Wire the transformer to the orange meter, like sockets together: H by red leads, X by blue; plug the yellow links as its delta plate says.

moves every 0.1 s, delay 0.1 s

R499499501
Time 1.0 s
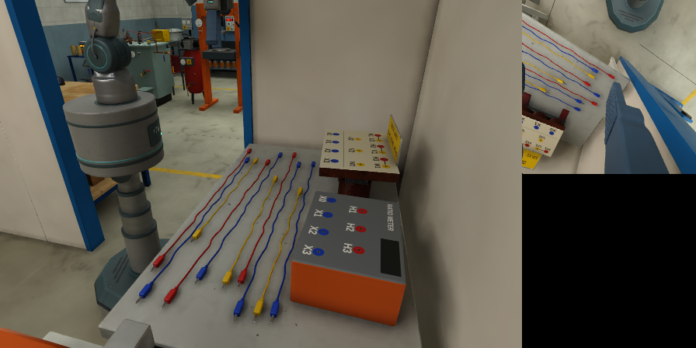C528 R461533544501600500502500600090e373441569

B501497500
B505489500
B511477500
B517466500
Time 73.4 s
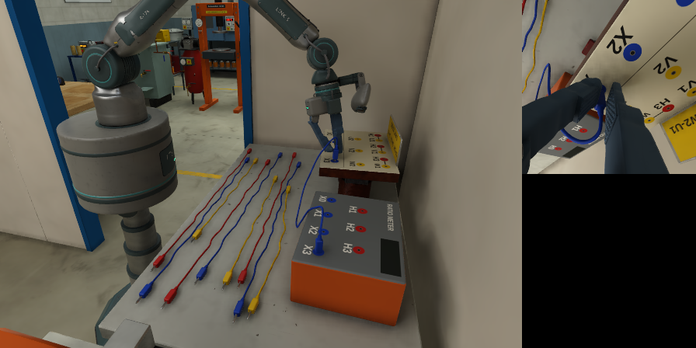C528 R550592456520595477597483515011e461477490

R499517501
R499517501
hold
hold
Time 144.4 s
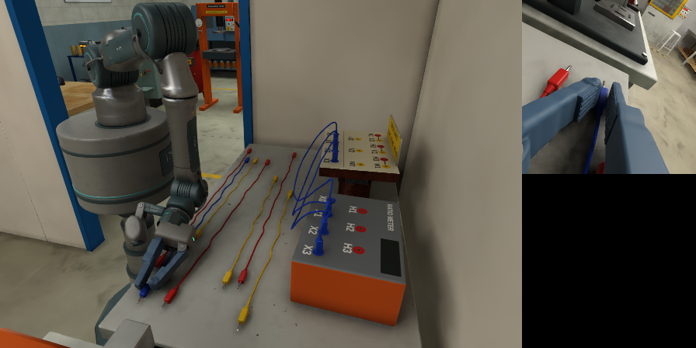C528 R435630372474535410403485522011e448513435

hold
R500492502500502500500
R503484503501505500500
R511475507501509500500
R518472511501514500500
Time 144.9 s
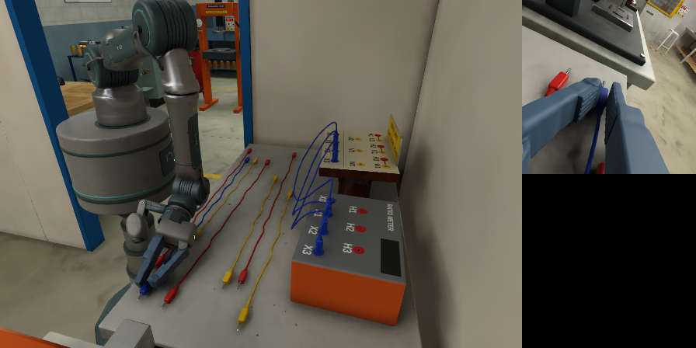C528 R436628372472536411404485524011e448510437

R527472516502518499500
R533474520504521497500
R536477522506523495500
R538480524507524492500
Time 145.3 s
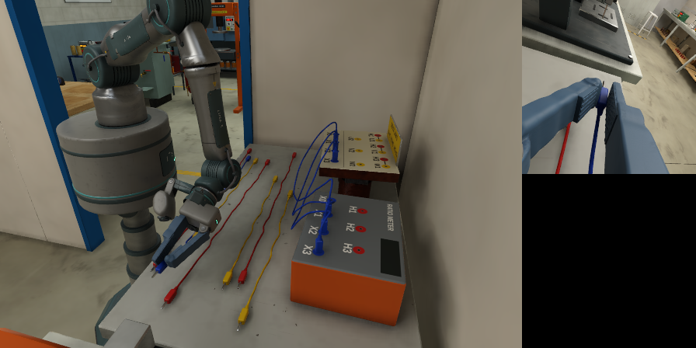C528 R444618377456538419410485542011e455501448

R539482524508525489500
R540484525509525487500
R542485526511524484500
R543485526511524480500
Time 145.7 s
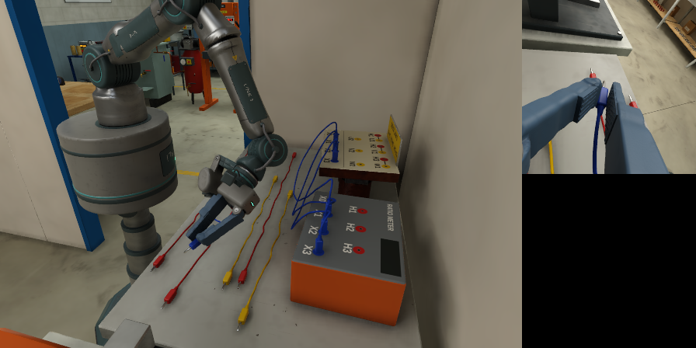C528 R463610388436555446431490572011e459498456

R543484525511523477500
R543484523510521476500
R543482522510520474500
R543482523509519473500
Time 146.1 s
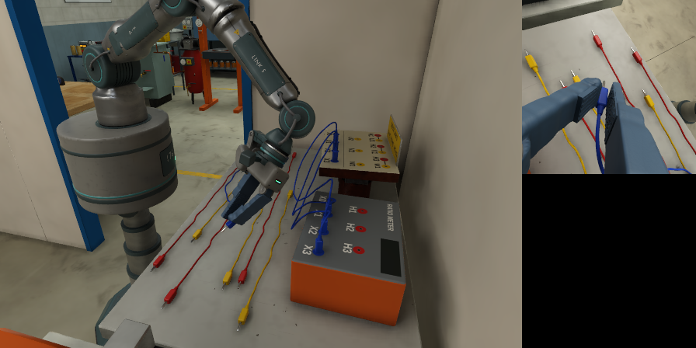C528 R482604397445580476454496589011e457493457

R544481522508518471500
R545481522507516470500
R547481522507515470500
R548482523506515470500
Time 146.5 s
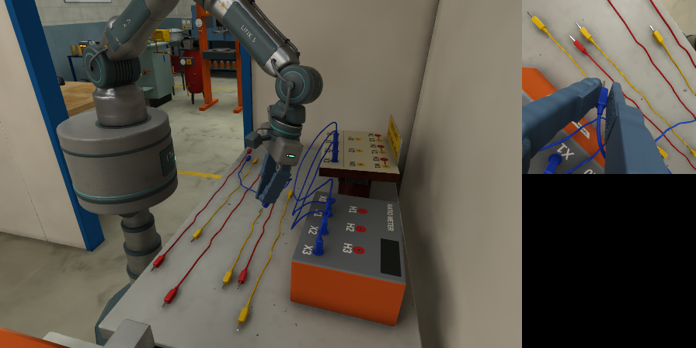C528 R501597406477597495476499597011e451484459

R551485523505515470500
R552489523504514471500
R546497519503512476500
R536505514502509482500
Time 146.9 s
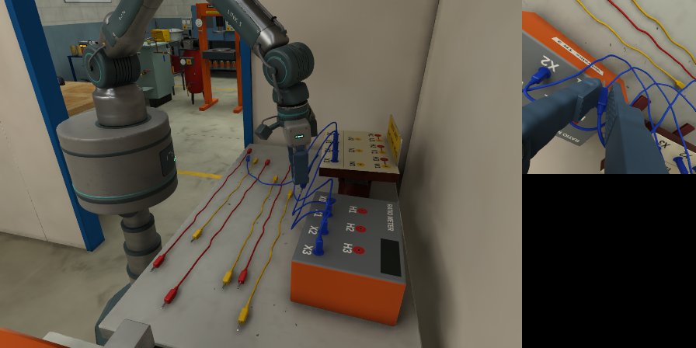C528 R523591415518598502495498600011e447476462

R524510508501506488500
R514511504501504491500
R506510503501503494500
R501507502
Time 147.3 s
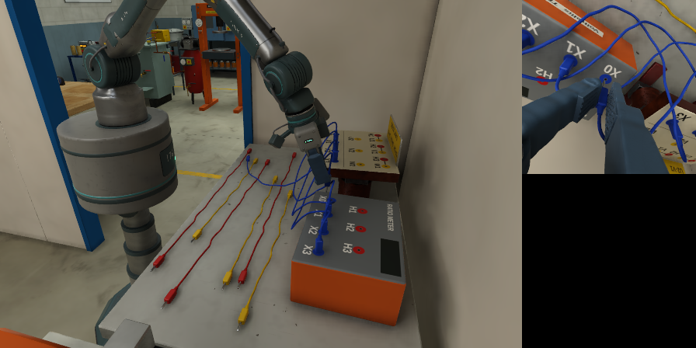C528 R535594419536593501504497600011e449478463

R500503501
hold
hold
hold
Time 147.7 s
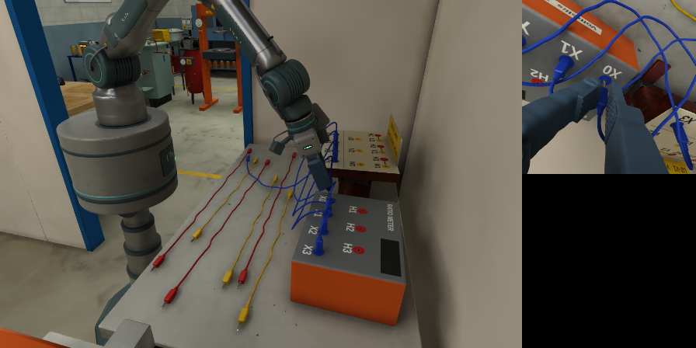C528 R536597419539592502506496600011e449479463

hold
hold
hold
R498498502
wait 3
R503503501502500498500
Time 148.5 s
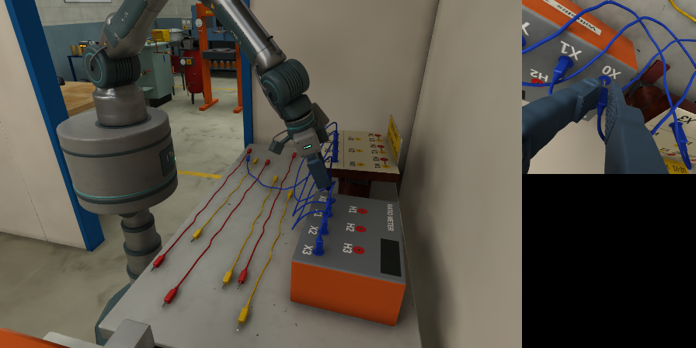C528 R536597420539592502506496600011e449479463

R506507501504500496500
R507508501
R505505501
R502503502
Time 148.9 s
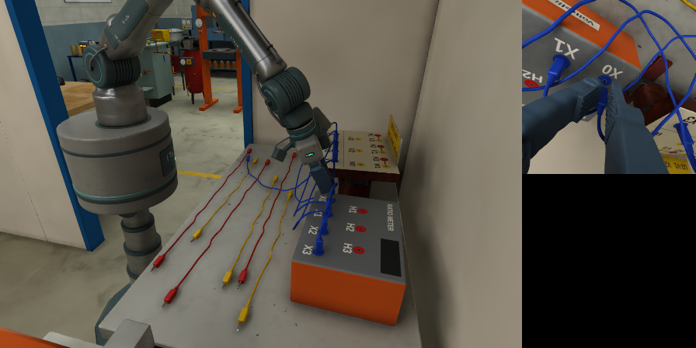C528 R538600419542591505505492600011e450481461

R499504502
R499507502
R499509501
R499505501
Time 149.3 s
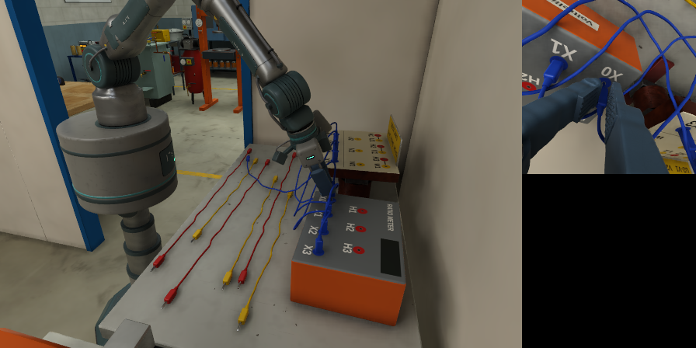C528 R539602420542591505506492600011e451483460

hold
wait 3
R498502501
hold
hold
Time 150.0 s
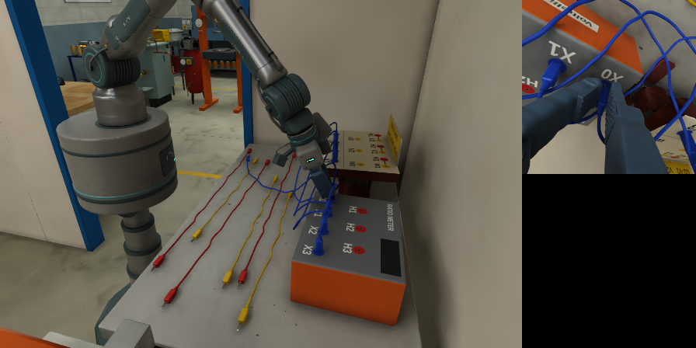C528 R539603420543590505505492600011e452483460

R498499501
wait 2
R498499502500500500510
R499499502500500500508
hold
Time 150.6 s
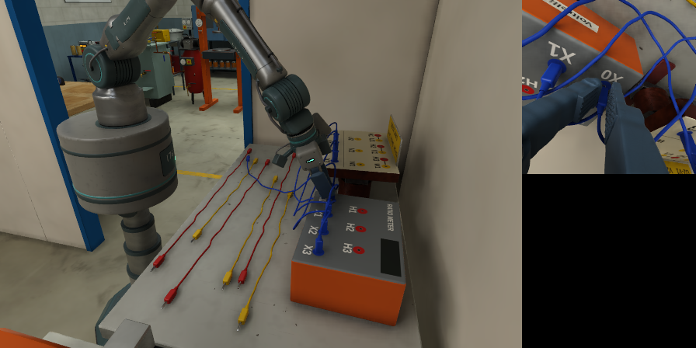C528 R539603420543590505505492600012e452483460

R499498501
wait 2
R499497502500500501500
R499495502500500503500
R499495501500500505500
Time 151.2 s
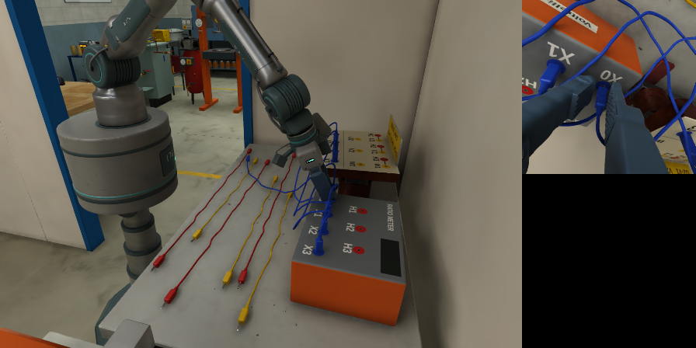C528 R538603420542590505505492600019e452483460

R499497500500499506500
hold
R500498500500500502500
R499498501
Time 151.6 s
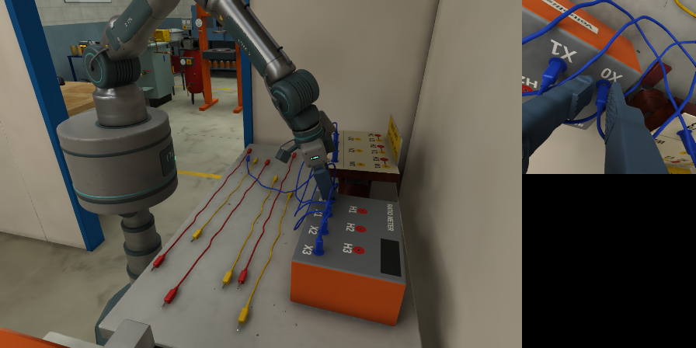C528 R539602420536593506505492600019e453485461

hold
hold
R499498501500500500481
hold
hold
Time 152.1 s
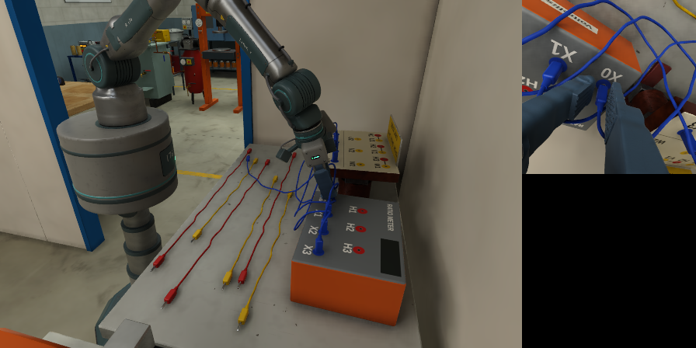C528 R539602420535594506506492600019e453485461

hold
hold
hold
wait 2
R499503500
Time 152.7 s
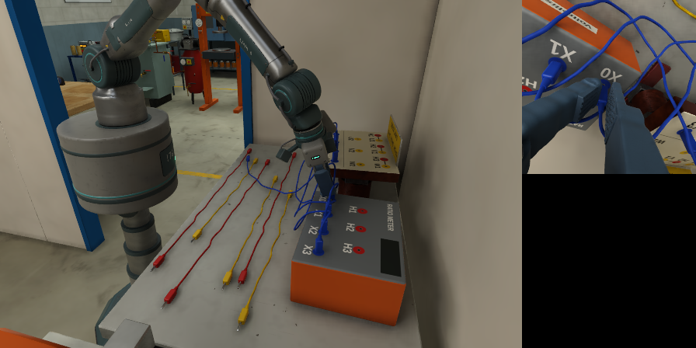C528 R539602420535594506506492599011e453485461

R499508500
R499513500
R499515501
R499514501
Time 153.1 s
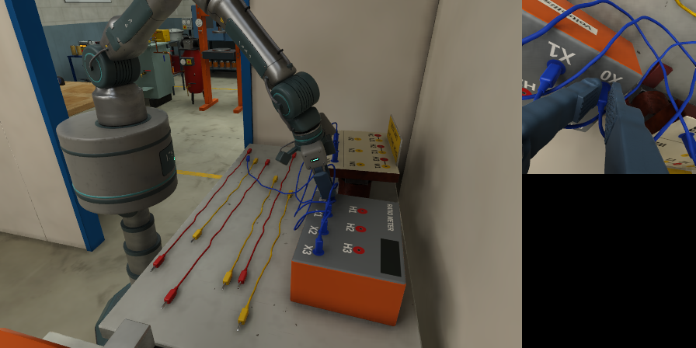C528 R539603420536593505506492600011e454486460

R499515501
hold
hold
R498509501
R498504501
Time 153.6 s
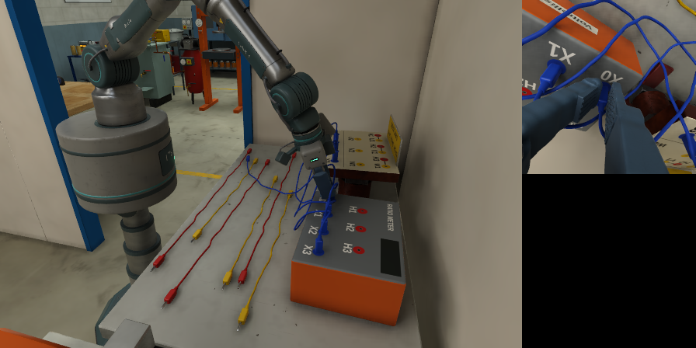C528 R539603420536593505506493600011e454486460

R498501501
R498499501
hold
hold
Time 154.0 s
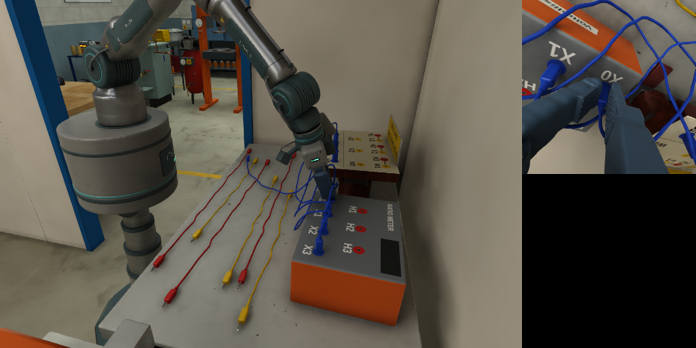C528 R539603420535593506506492600011e454486460

R498499501500500500510
R498499501500500500509
hold
hold
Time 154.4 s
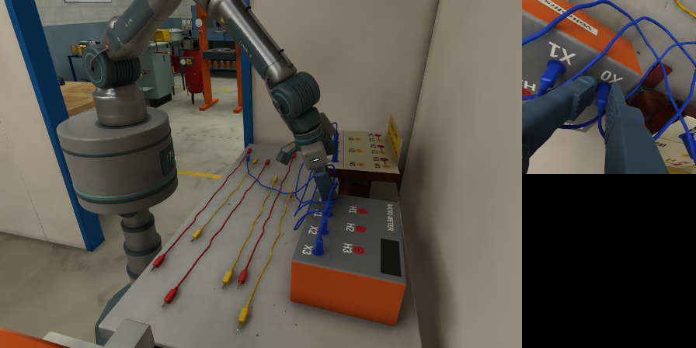C528 R539603420535593506506492599021e454486460

R499499501
hold
R498494502
R496486503
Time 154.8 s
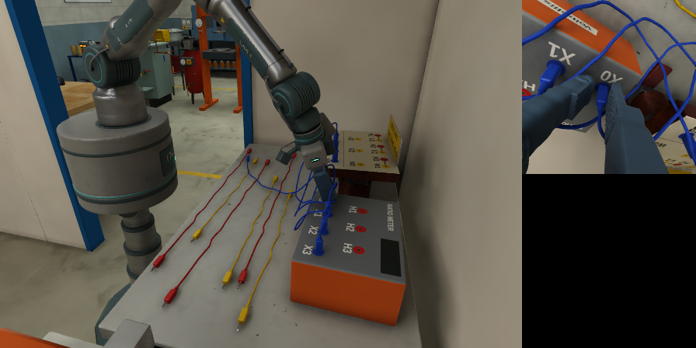C528 R539603420535593506506492599020e454486460

R493477508502501501500
R489472516506503503500
R484475529510505505500
R480482544514507507500
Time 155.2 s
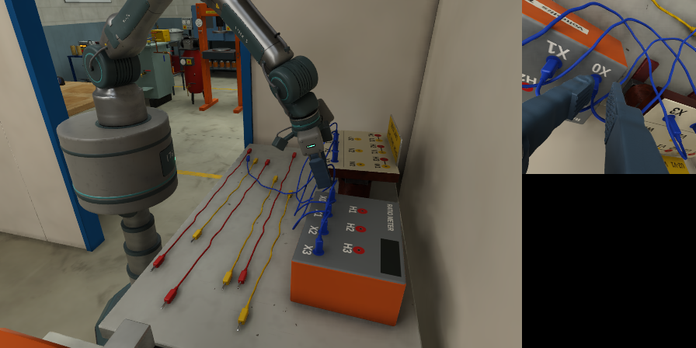C528 R536596423534594508508488599020e451480462

R477492557518509510500
R476501562521510512500
R475508562522511513500
R475512560522512514500
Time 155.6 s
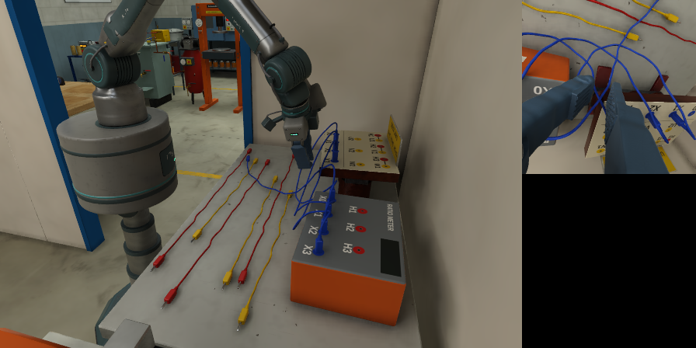C528 R527593446523593530525465590020e449475468

R474513558522512516500
R474514557523512517500
R472515556522513518500
R471515555521513518500
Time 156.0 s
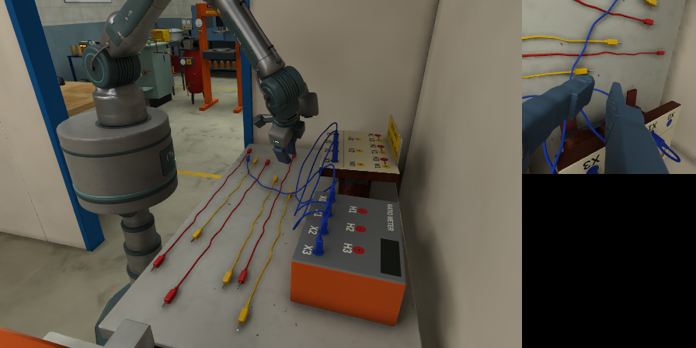C528 R517599470511583555549447570020e452477469

R470515554521513519500
R471514554520514520500
R471513554519514520500
R471511555518513520500
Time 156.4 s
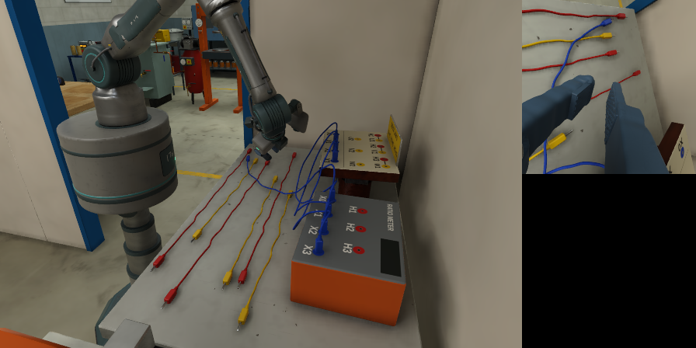C528 R506605492504566575574448542020e457483469

R470511556517512520500
R471511557515512520500
R472512557514511519500
R472515557513511518500
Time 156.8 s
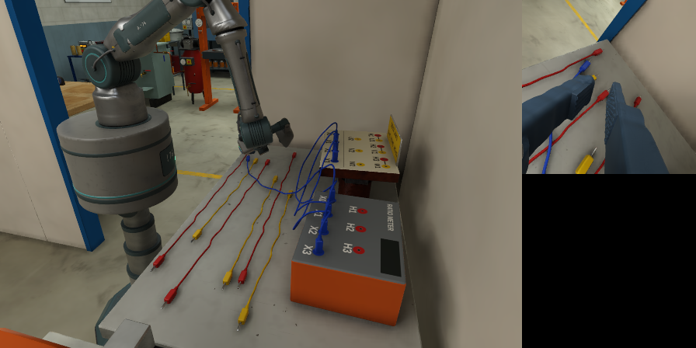C528 R495610515502548588592464517020e463489471

R475518551511509516500
R481520541508507513500
R488520528505505508500
R492518517503503504500
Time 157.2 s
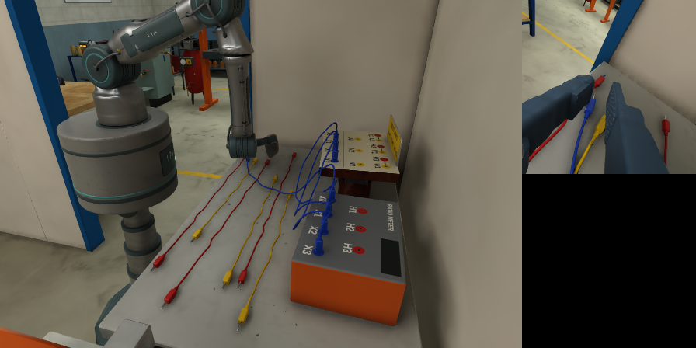C528 R487618534504535594599483502020e471500477

R496514508
R499510503
R499505501
hold
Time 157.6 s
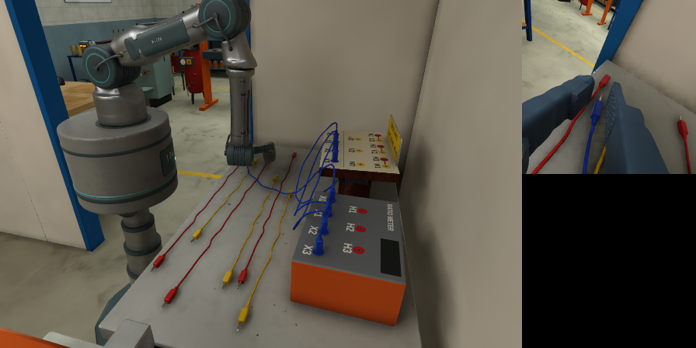C528 R486624537505533594599485500020e475508479

hold
R499499501
hold
R500502501
R502507502499500500500
R502511502
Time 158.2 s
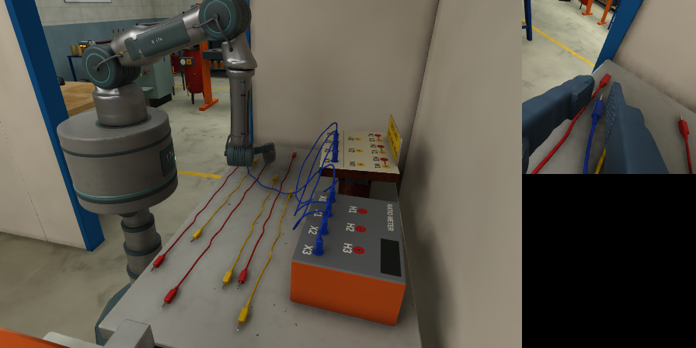C528 R486624537505533594599485500020e475508479

R502512501
R501511500
R500508500
hold
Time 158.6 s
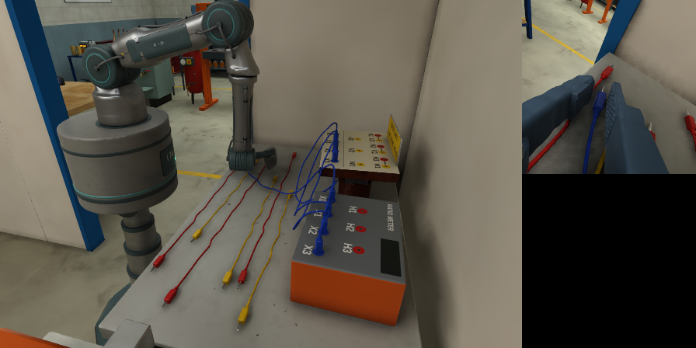C528 R487629538505534594599485500020e477513479

R499501501
hold
hold
R500500500
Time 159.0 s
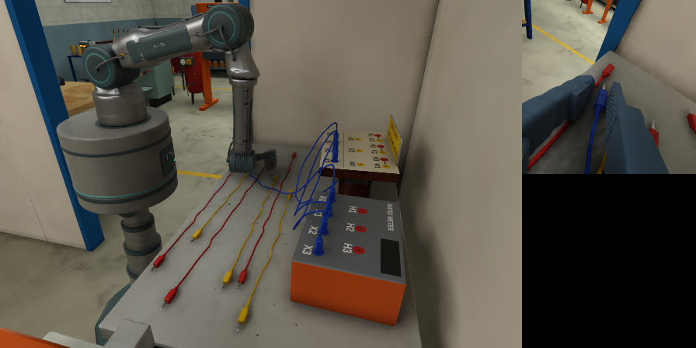C528 R487630538505534594599485500020e477514479

R500500499
hold
R499500499
hold
hold
R499500499499500500480
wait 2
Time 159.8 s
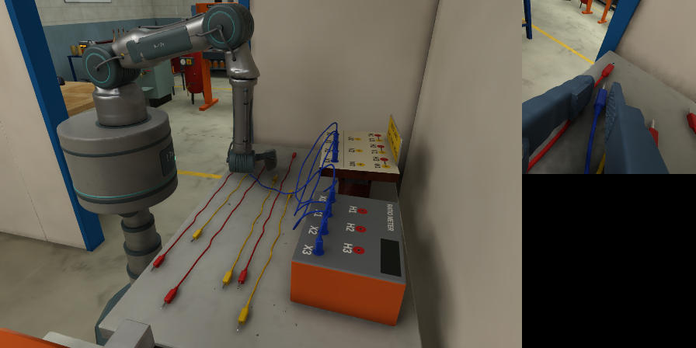C528 R487630537505534594599486500020e477514479

hold
R499499501
hold
hold
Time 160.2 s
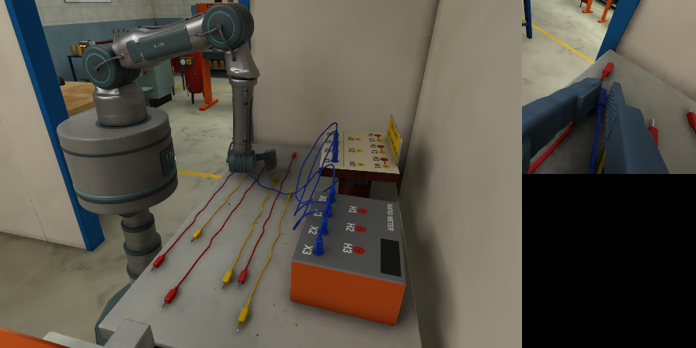C528 R487630537505534594599485500011e477514478

hold
R499491500500498501500
R500483499499495502500
R504473498496491504500
